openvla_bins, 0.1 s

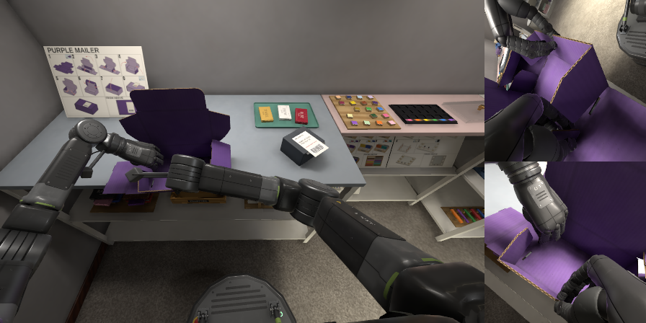R -203 86 577, -25 69 67, -21 -72 66, 0, tips 16 39 124, 18 53 124, 4 55 125, -13 53 122, -28 51 109. L -328 19 679, -2 32 95, -98 -17 4, 0, tips 17 -41 124, 27 -55 126, 4 -51 124, -12 -51 120, -27 -50 109. Base. Head -5 47. Camera 1341, 1 -63 -77

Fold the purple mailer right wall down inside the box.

128 125 130 111 127 128 0 128 128 128 128 128 128 128 128 128 128 128 128 128 128 128 128 128 128 128 128 128 0 128 128 128 128 128 128 128 128 128 128 128 128 128 128 128 128 128 128 128 128
